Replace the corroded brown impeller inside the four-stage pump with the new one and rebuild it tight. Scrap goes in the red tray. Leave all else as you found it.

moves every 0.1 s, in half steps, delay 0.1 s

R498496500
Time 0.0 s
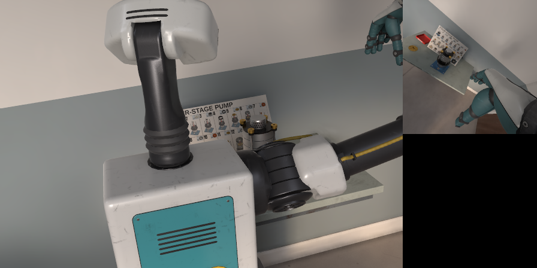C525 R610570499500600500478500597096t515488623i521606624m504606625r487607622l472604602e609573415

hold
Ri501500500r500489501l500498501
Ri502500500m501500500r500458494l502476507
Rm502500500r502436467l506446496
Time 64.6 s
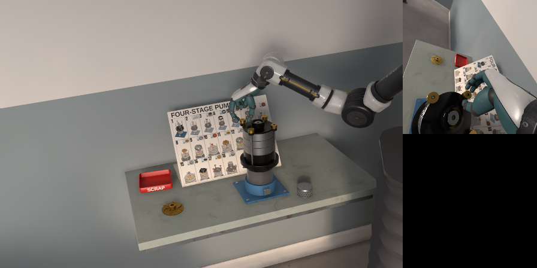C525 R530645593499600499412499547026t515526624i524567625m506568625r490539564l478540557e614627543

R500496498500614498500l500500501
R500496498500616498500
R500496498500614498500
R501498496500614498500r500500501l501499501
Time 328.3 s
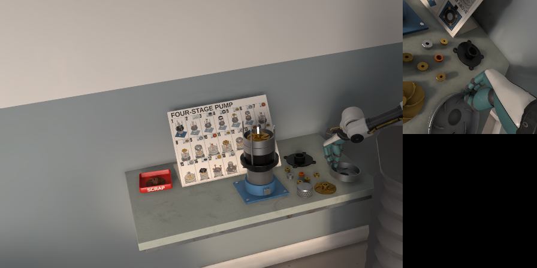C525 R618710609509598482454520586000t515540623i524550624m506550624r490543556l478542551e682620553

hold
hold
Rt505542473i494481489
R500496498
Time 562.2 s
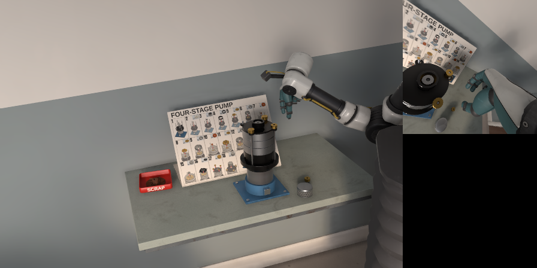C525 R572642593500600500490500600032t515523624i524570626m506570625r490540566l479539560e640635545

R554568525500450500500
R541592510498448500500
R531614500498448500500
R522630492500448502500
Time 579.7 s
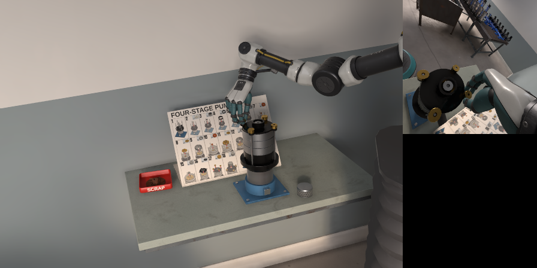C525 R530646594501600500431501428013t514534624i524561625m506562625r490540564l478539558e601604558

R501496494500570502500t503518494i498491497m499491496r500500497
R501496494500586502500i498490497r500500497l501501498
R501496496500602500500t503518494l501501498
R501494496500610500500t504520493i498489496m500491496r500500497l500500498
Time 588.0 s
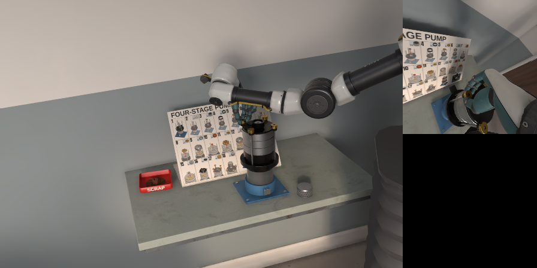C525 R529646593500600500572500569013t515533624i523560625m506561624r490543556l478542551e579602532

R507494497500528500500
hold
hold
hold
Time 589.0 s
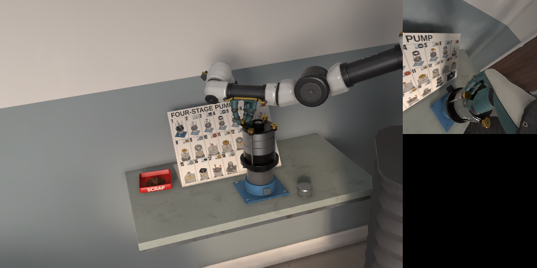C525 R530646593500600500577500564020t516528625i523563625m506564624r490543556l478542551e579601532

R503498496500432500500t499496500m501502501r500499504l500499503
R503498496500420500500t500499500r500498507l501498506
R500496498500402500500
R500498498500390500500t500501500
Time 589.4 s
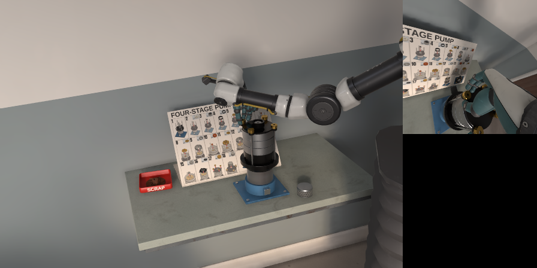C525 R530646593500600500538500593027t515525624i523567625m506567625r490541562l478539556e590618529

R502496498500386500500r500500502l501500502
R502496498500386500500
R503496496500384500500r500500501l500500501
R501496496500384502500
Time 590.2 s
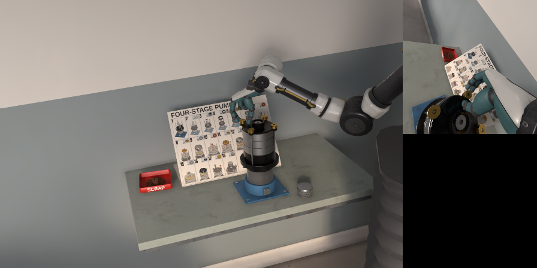C525 R530646593501600501409500540027t515525624i523567625m507567625r490540566l478539559e616626548

R502494498498386502500
R502494498498388502500
R500494498498388500500
R500494498498404500500
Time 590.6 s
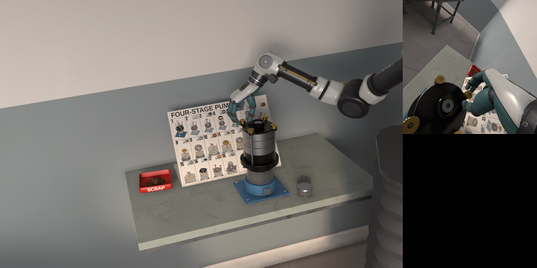C525 R530646593500600501406501465027t515525624i523567625m507567625r490540566l478539559e611614558

R499494496498428500500
R503496496500444500500
R503496496500450500500
R503496496500454500500
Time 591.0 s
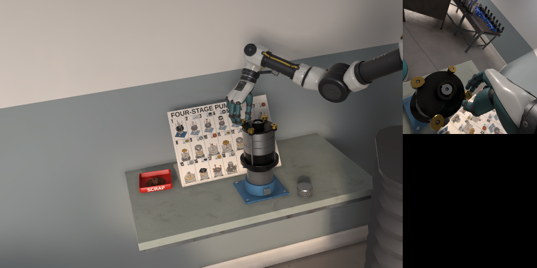C525 R530646593500600500433500425027t515525624i523567625m507567625r490540566l478539559e598602558

R503494496500468500500
hold
hold
hold
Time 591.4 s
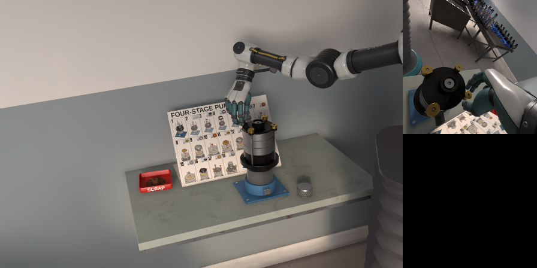C525 R530646593500600500448500414027t515526624i523567625m507567625r490540566l478539559e592594558

R505496497500500500500t500504500i500497500m500495500
R503496494500498500500
Rt500504500i500497500m500495500
R503496494502502500500t500504500i500496500m500496500
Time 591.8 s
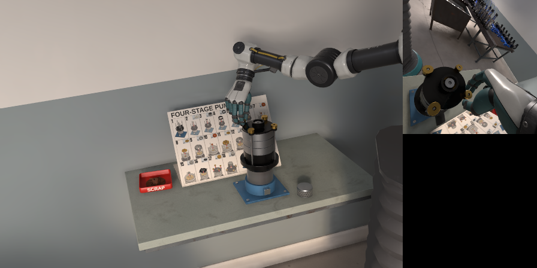C525 R530646594500600500449500414020t515529624i523565625m507563625r490540566l478539559e592593558

R505496497502510500500m500497500
R505496497500520500500t500499500i500496500
R505496497500536500500t500504499i500499500m500497499
R503496496500552500500t502514496i499495498m499493497r500500498l501501498
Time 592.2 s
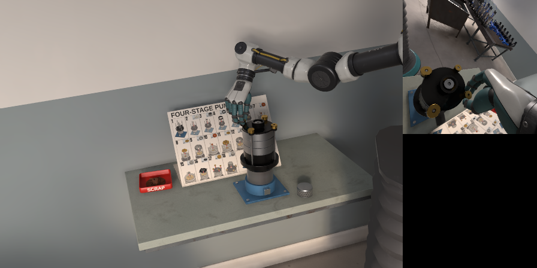C525 R530646593500600500442500419017t515529624i524562625m507562626r490540566l478539559e597600558

R503496496500562500500t503523492i498491497m499488495r500500497
R503496496500572502500t503524491i498490496m499487494l501501497
R503496496500586502500t502517494i499492497m500489495r500500497
R503496496500600500500t502515496i499493498r500500497l501500498
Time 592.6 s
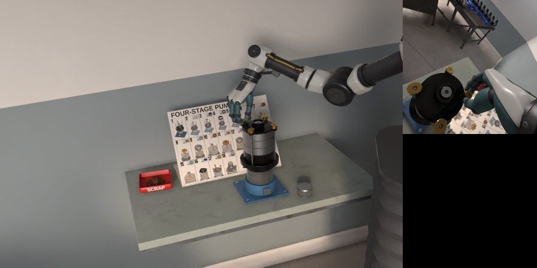C525 R530646594500600500413500451013t515533624i523561625m506561625r490540563l479540557e612615558

R501496496500610500500t502517494i499491497m499489495l500500498
R501496496500612500500t503520493i499490497m499487494r500500497l500500498
R501496496500614500500t503523491i498489496m499486493l500500498
R501496496500614500500r500501497l500501498
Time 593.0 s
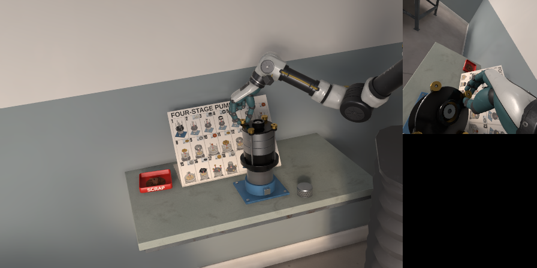C525 R530646593500600500402500522013t515533624i524561625m506561625r490540560l479540554e617626549

R501496496502614498500l500501498
R501496496502614498500m499487494r500501498l500501498
R501494496500616498500
R502494498500616498500
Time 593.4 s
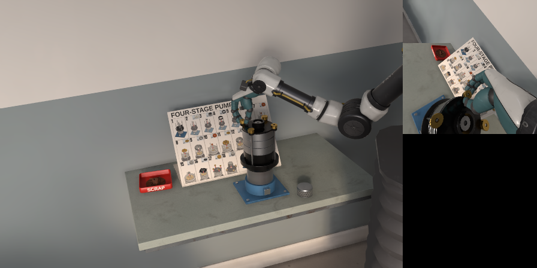C525 R530646593499600500445500584013t515533624i523562625m507560625r490541557l478541552e606629534

R502496498500614498500i499488496r500501499l500501499
R500494498500614498500
R500494498500610498500
R500494498500604498500
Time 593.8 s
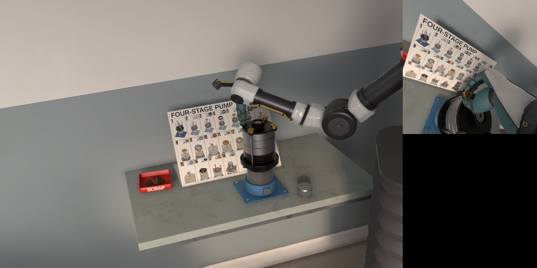C525 R530646593499600499518501598013t516532624i524561625m507560625r490542556l478542551e590618529

R502494498502588498500
R502494498502574498500
R502494498500564500500
R502494498500550502500
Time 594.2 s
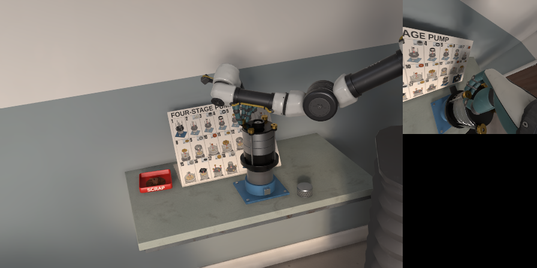C525 R530646593500600500569499572013t515532624i524560625m507560625r490542556l478542551e579602532

R505494497500526502500
R505494497500508500500
hold
hold
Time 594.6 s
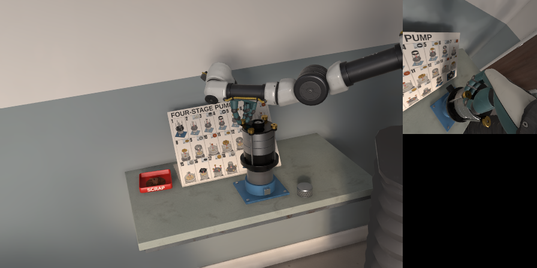C525 R530646593500600500580500560013t515532624i524560625m507559625r490542556l478542551e576596533

R502494498500500500500t503518494i498493497m499491496r500501500
Rt501506498i499498499m499497499
R502494498500496502500t500499500i500501500m500501500r500499500
R502496498500486502500t500497500i501503500m500503500r500499500
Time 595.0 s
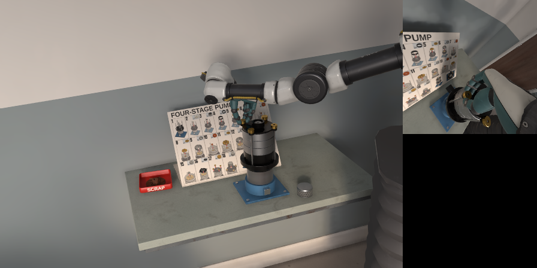C525 R530646593501600500580499559014t515531624i524561625m507560625r490543556l478542551e576596533

R503496496500464500500t500496500i501505500m501505500
R503496494500444500500t500496500i500506501m500508500r500499504l500498503
R503498494500432500500m500506500l500499503
R503498496500420500500t500499500m499503500r500499508l501498506
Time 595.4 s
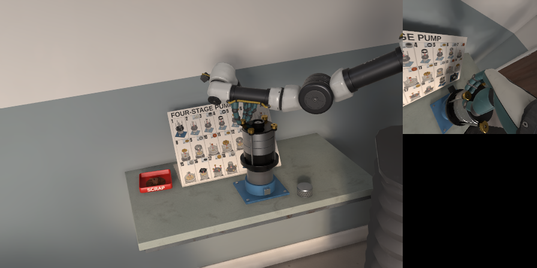C525 R530646593500600500562500579025t515526624i524566625m507566625r490541558l478541552e584610530

R500498498500402500500l501500504
R502498498500388500500l500500503
R502496498500386500500r500500502l500500502
R503494496500386500500
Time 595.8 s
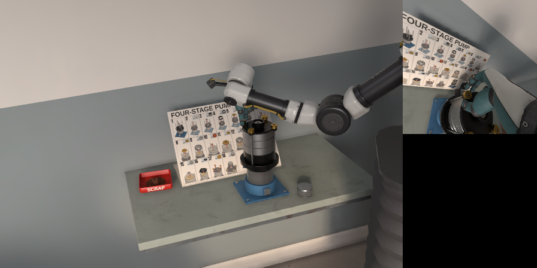C525 R530646593500600500501500600027t515526624i524567626m506568625r490540565l478540557e598625530

R501496496500384500500l501499502
R500496498502386500500
R500496498500386502500
R500496498500384502500
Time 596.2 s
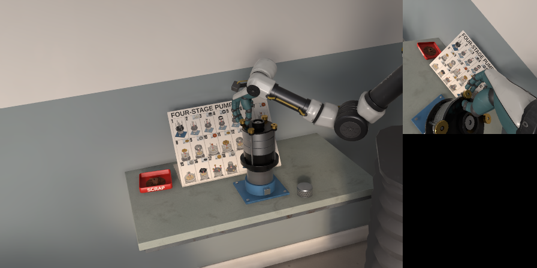C525 R530646593501600501431500572027t515526624i524567626m506568625r491540565l479539559e612629541

R503496496498386500500
R502496498498386500500
R500494498498386500500
R500494498498388502500
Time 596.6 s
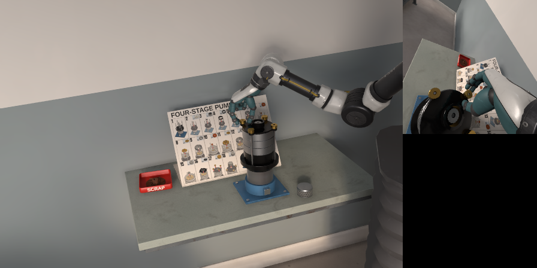C525 R530646593501600501400501503027t515526624i524567626m506568625r491540565l479539559e616621554

R500494498498390500500
R500494498498404502500
R501494496498426502500
R503496496500446500500
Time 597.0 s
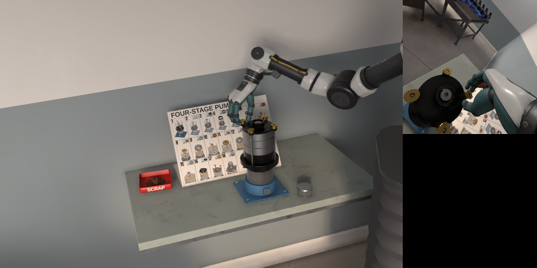C525 R530646593500600500421500438027t515526624i524567626m506568625r491540565l479539559e604608558

R503494496502452500500
R503494496500454500500
R503494496500466500500
hold
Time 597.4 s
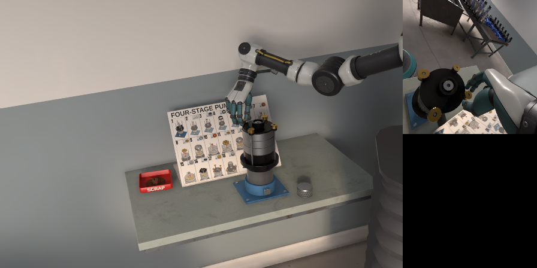C525 R530646594500600500445500416027t515526624i524567626m506568625r491540565l479539559e593594558

hold
hold
hold
hold
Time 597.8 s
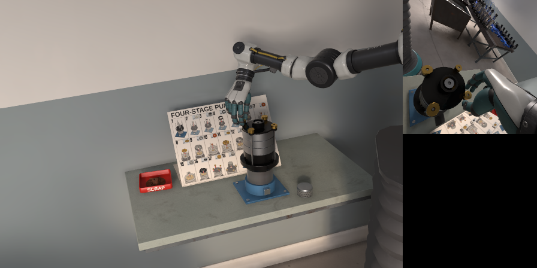C525 R530646594500600500448500414027t515526624i524567626m506568625r491540565l479539559e592593558

Rt500504500i500494500m500495500
R503496494500498500500
Rt500504500i500494500m500495500
R503496494500502500500t500504500i500496500m500495500
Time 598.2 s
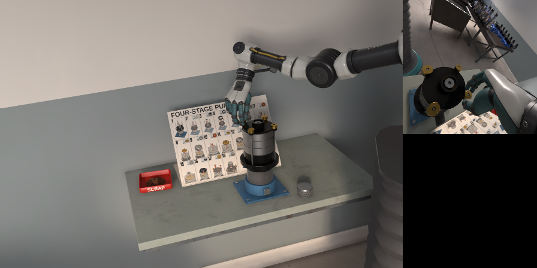C525 R530646594500600500449500414019t515529624i524562626m506564625r491540565l479539559e592593558

R503496496502510500500
R505496497502520500500t500499500m500499500
R505496497500536500500t501509498i499494498m500496498r500500499l500500499
R505496497500552500500t502518494i498490496m499492496r500500497l500500497
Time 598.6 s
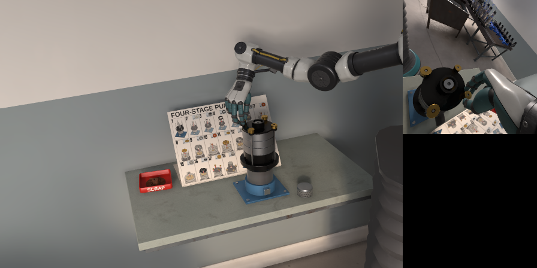C525 R530646593500600500441500419016t515530624i524561626m506562626r491540565l479539559e597601558

R503496496500560500500t503524491i497487495m499488494
R503496496500570500500r500500497
R503496496500586500500t503522492i497486495m500487495r499500497l501501498
R501496496500602500500l501501498
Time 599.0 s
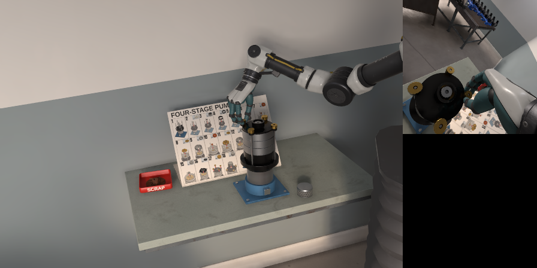C525 R530646593501600500413501451012t515533623i524559625m506561625r491540562l479539556e611615558

R501496496500610502500r500500497l501501498
R501496496500614502500t503520493i497487496m499488495r500501497l500500498
R502496498502614500500t503518494i498490496m499490496l500500498
R502496498500614498500t503515495i498491496m499491496r500501498l500500498
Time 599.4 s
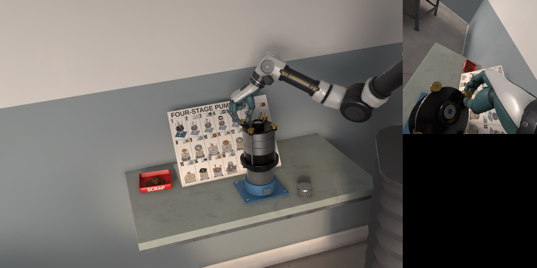C525 R530646593500600499402500522012t514533624i524559626m506561625r490541559l479540553e617626549

R502496498500614498500t502512496i498492497m500493497r500501498l500501498
R502496498500616500500t502511497
R502496498502614498500t502513496i497490497m500492497r499501499
R502496498502614498500t502515495i497489496m500491496r499501499l500501499
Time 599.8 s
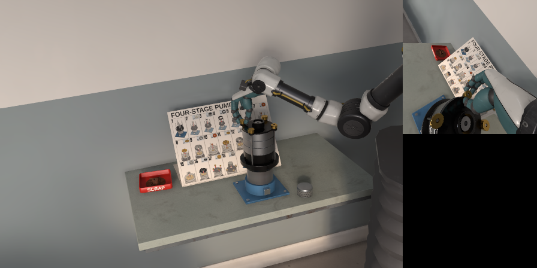C525 R530646593499600499445500584012t515533624i525560626m506561625r490542557l478541551e606629534

R502496498500614498500m500492496
R505496497500614498500t501515495r500501499
R505496497500612498500
R505494497502604498500t501517494i498489496
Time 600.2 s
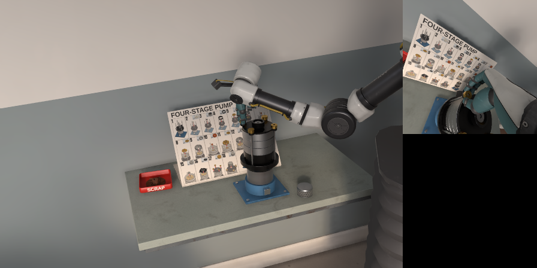C525 R530646593500600499518501598012t516532624i524559626m506560625r490543556l478542551e590618529

R505494497502588500500t501518494m500492497
R505494497500572500500
R503496496500562500500
R505496497498550500500t501518494
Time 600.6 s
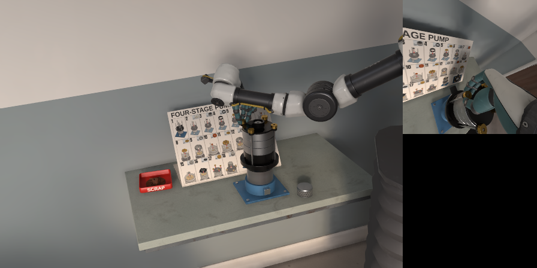C525 R530646593500600500569500572012t516532624i524559625m507560625r490543556l478542551e579602532

hold
Rt501517494
R505496497500500500500
Rt501516495i498491497m499493497
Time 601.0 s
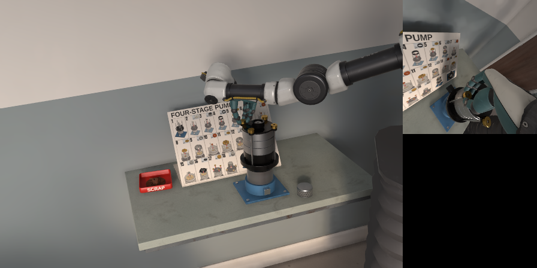C525 R530646593500600500580500560012t515532624i524559625m507560625r490543556l478542551e576596533

hold
Rt500512497i498493498m500495498
R505496497500500502500t500504499i499498499m500498499
Rt500499500i500501500m501501500
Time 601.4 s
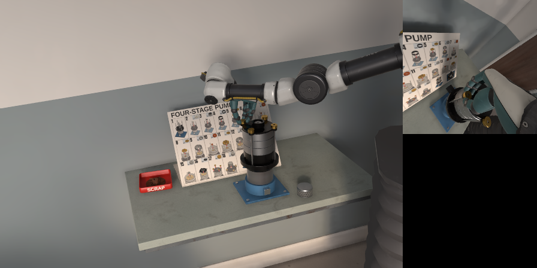C525 R530646593501600501580499560013t515531624i524559626m506560625r490543556l478542551e576596533

R505496497498496502500t500497500i500503500m500503500
R503496496498486500500t500496500i500505500m500505500
R503496496500464500500t500494500i500509500m500508500r500498504l500498504
R501498496500444500500i499507500m500506500r500499503l500499503
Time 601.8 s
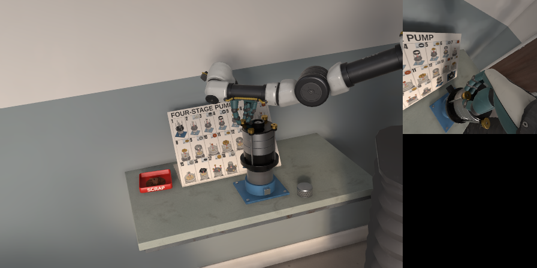C525 R530646593500600500574500567023t515527624i524564626m506565625r490542556l478542551e579601532

R503498496500434500500t500499500i499504500m500503500r500498507l501498506
R500496498500420500500r500499504
R502496498500402502500l500500503
R502498498500388500500i500499500r500500502l500500502
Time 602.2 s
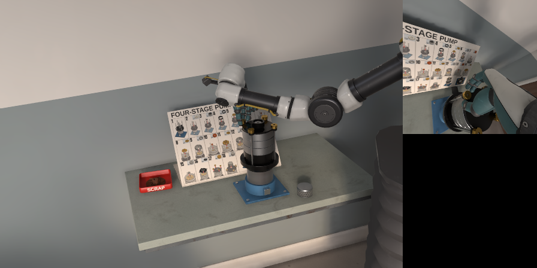C525 R530646593500600500530500596028t515525624i523568626m506568625r490540562l478540557e590618529

R502496498500384500500r500500502l500500502
R502494498500386500500r500500502
R501496496500384500500r500500502
R501496496500384502500r500500502
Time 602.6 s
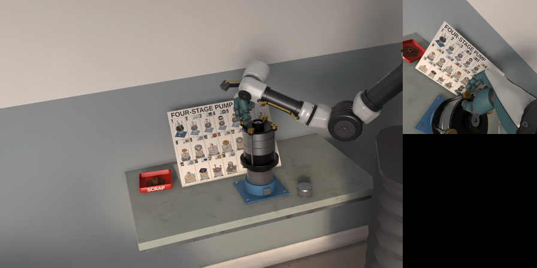C525 R530646593501600500454501589027t515526624i523568626m506568625r490540565l478540559e605628534

R500496498500384502500l501499501
R502494498500386502500
R500496498500386500500
R500496498498386500500
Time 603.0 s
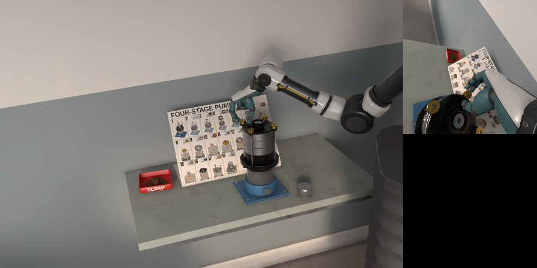C525 R530646593501600501405500532027t515526624i523568626m506568625r490540566l479539560e617626548

R500494498498384500500
R502494498498388502500
R500494498498392502500
R500494498498406500500
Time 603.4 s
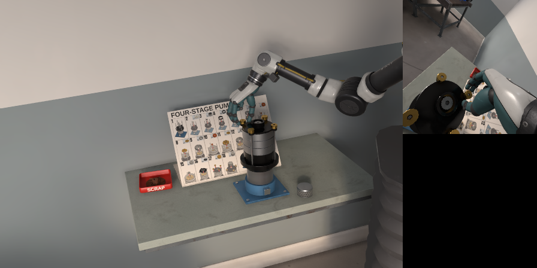C525 R530646594500600501409501458027t515526624i523568626m506568625r490540566l479539560e611615558

R501494496498426500500
R503496496500444500500
R503496496500452500500
R503494496500452500500
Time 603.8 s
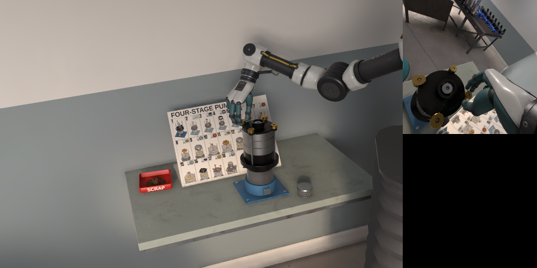C525 R530646594500600500435500424027t515526624i523567626m506568625r490540566l479539560e599602558

R503494496500464500500
hold
hold
hold
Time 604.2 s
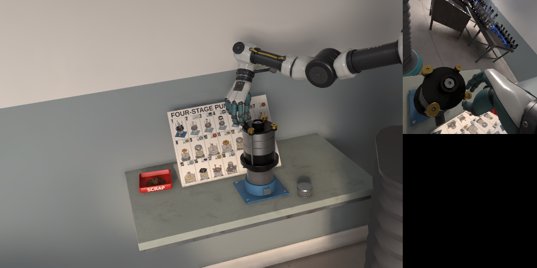C525 R530646593500600500448500414027t515526624i523567626m506568625r490540566l479539560e592593558

R505494495502500500500t500505500i500494500m500495500
R503494494500498500500
Rt500505500i500494500m500495500
R501496496500502500500t500504500i500496500m500495500
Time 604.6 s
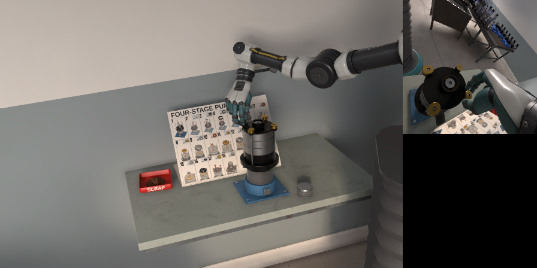C525 R530646594500600500449500414018t515530624i524562626m506563625r490540566l479539560e592592558

R503498496502510500500t500501500i500499500m500499500
R505496497502520500500t501515495i499492497m499494497r500500498l500500499
R505496497500536500500t502526489i498487494m499489494r500500497l500500497
R503496496500552500500t503531487i497484494m499486493l501500497
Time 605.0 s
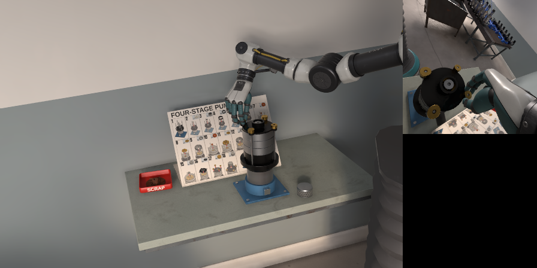C525 R530646594501600500439501421013t515533624i524560625m506562625r490540565l479539559e597600558

R503496496500560502500t503528488i497486494r500500497
R503494496500570502500t504531486i497484493m499484492r500500497l501501497
R501496496500586500500t505533485i497482493m499483492
R500496498500602500500t505531486i497483493r500500497
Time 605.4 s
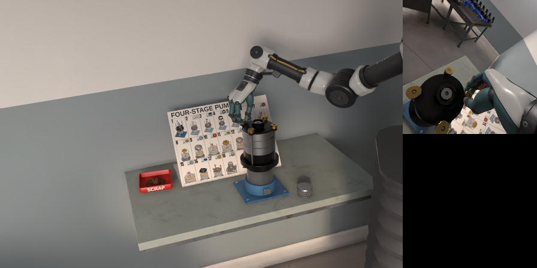C525 R530646593501600500409501458011t514534623i524559625m504560624r490540561l479540555e611615558

R501496496500610500500t505528488i497484494m501486494r500500497l500500498
R501496496500612500500t504525489i498486494m502489495l500500498
R500496498500614500500t503522491i498487495m502490495r500501497l500500498
R500496498502614500500t503519493i497488496m501491496l500501498
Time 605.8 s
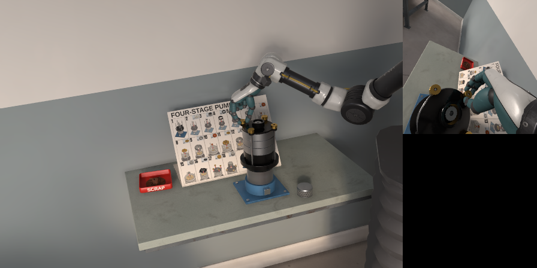C525 R530646593500600499405500531011t515534624i525560625m505560625r490540558l479540553e617626549

R500496498502616500500t503518494i497490497m500492497
R500496498500614498500t503516495m500493497r499501499
R502496498500614498500t503515495i498490497l500501499
R502496498500614498500t503514495i498491497m501494497r499502499
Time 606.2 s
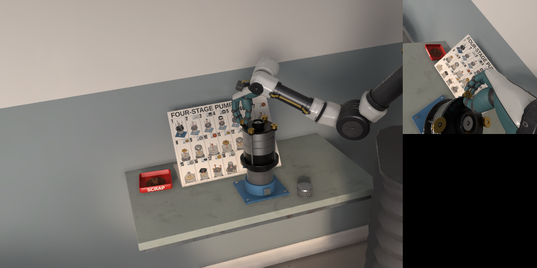C525 R530646593500600499454501589012t515533624i524560625m505560625r490541557l478541551e605628534

R502496498502614498500t502512496i498492497m501495498
R502496498502614498500t502510497i498493497m501496498
R502496498502612498500t502512496i498492497m500495498
R504494499500604500500t503515495i498491497m500494497
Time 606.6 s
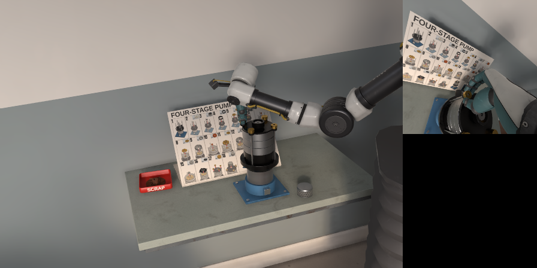C525 R529646593500600500528500596013t515532624i524560625m506561625r490543556l478542551e590618529

R504494499500588500500t503517494i498490497m500493497
R505494497500572500500t504519494m500492497
R505496497500564500500t505522492i497489496m499491496
R505494497500548500500t506524491i497488495m499489495
